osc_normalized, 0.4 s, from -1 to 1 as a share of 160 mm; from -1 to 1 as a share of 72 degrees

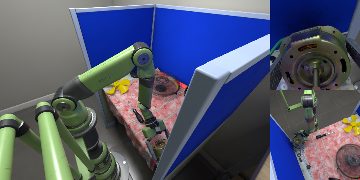R 294 -291 52, -2 -73 -68, -100 2 0, 104. Camera 47 -410 646, 42 63 -65, 83 -56 0

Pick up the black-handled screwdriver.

[-0.001, 0.010, -0.001, 0.000, 0.000, 0.000, -1.00]
